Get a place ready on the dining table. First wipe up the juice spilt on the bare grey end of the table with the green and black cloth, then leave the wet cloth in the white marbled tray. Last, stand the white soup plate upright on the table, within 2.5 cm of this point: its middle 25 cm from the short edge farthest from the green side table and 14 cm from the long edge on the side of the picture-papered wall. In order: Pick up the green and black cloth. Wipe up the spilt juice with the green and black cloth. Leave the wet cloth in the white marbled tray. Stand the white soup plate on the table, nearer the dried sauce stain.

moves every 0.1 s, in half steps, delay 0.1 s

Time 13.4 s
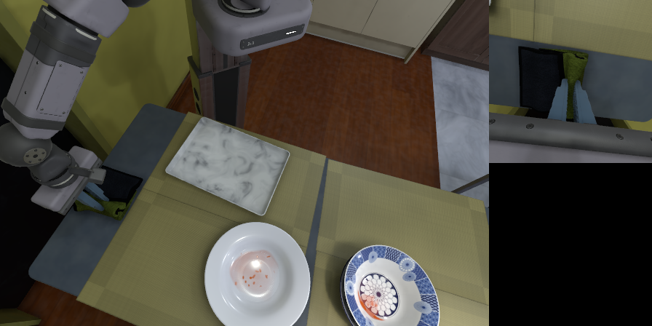C561 R421656307500600501467501405010e462545357

R497506488
R500506500
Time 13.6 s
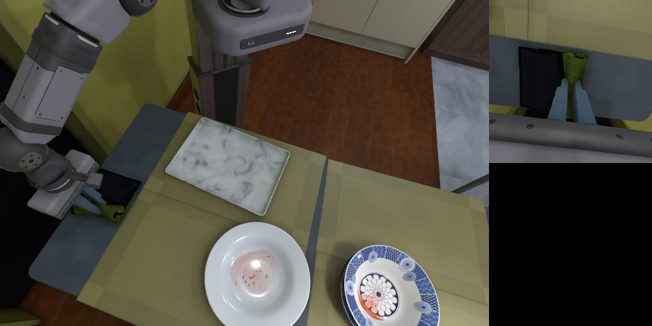C561 R420656305500600501467501405010e462548356

R504504514
R509504527
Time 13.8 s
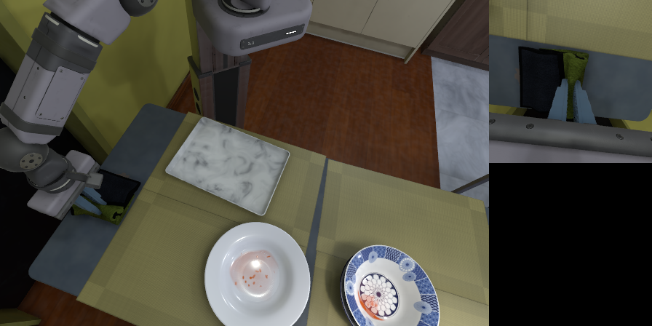C561 R420656305500600500467500405010e462548356

R513506541
R517506549
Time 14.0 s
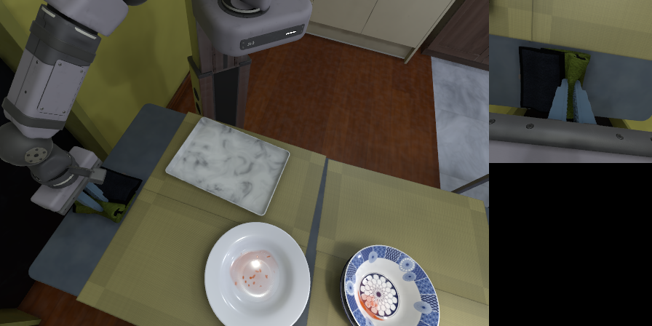C561 R421656308500600500467499405010e462544357

R519506556
R522506563
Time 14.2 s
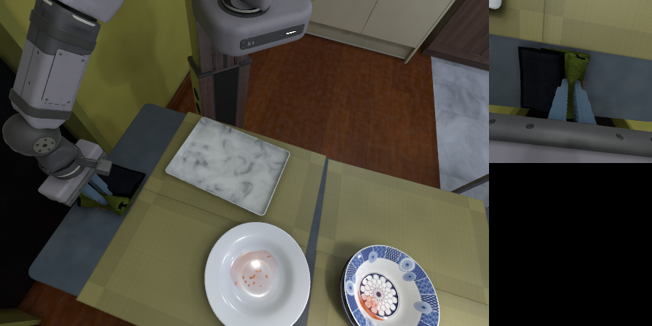C561 R422656311500600499467499405010e462539358

R522506563
R521506560
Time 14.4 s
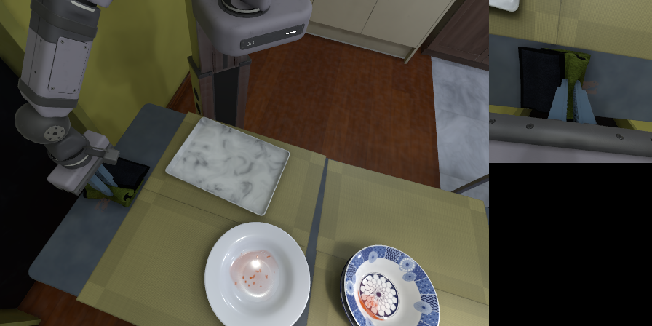C561 R425656319500600499467499405010e462534360

R519506556
R517506549
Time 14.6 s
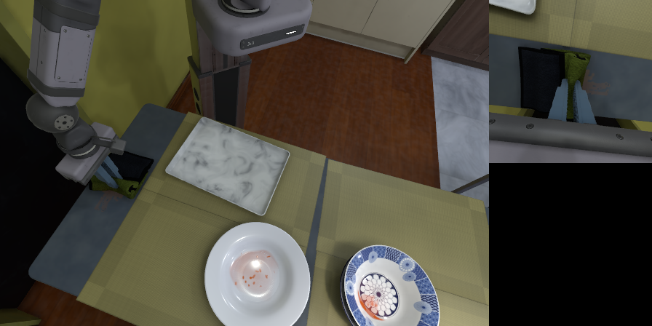C561 R427656324500600499467499405010e462530362

R515506540
R510506529
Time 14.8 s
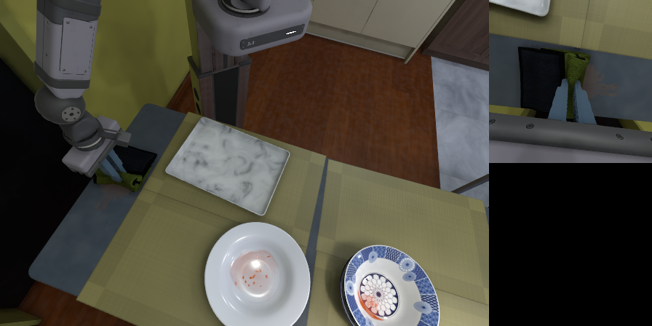C561 R428656328500600499467499405010e462527364

R508506519
hold
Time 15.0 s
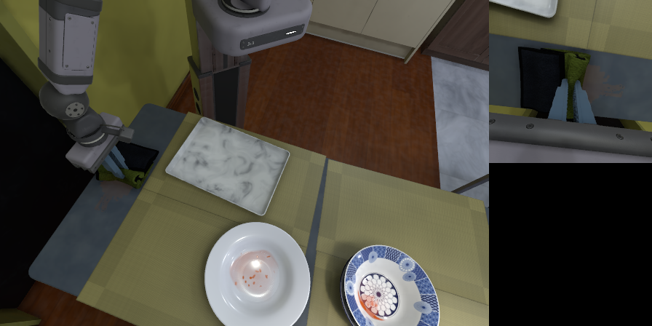C561 R429656330500600499467499405010e462525365

hold
hold
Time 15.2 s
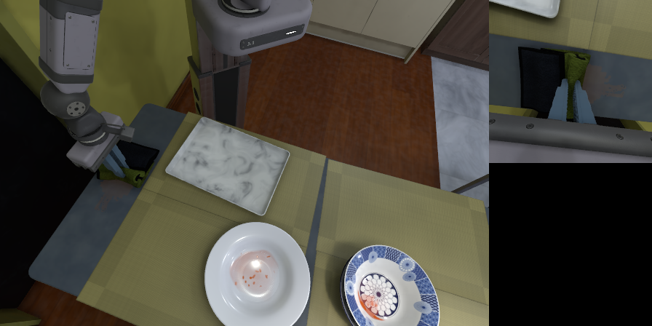C561 R429656331500600499467499405010e462525365

R507488508
R512466507
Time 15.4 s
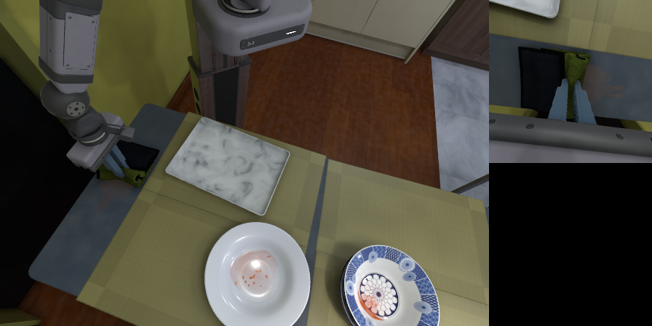C561 R429656331500600500467500405010e462525365

R516438505
R522418505
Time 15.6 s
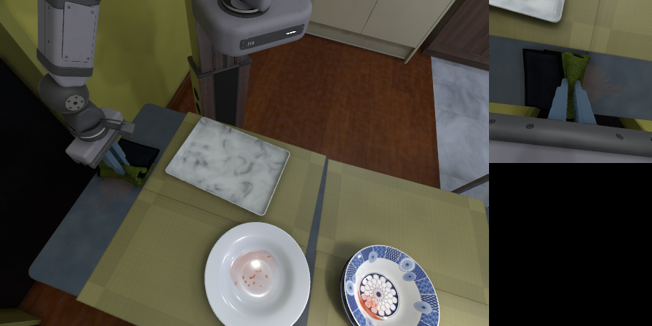C561 R430652331500600500467500405010e463522366

R533408506502506497500
R547410509505512494500
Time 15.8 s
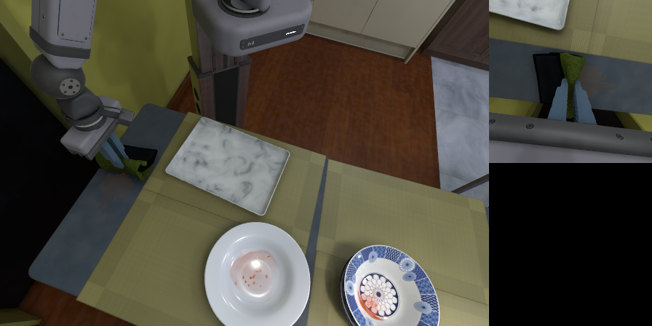C561 R433642332500600500467500406010e467515369

R563430511507520491500
R573454514509528489500
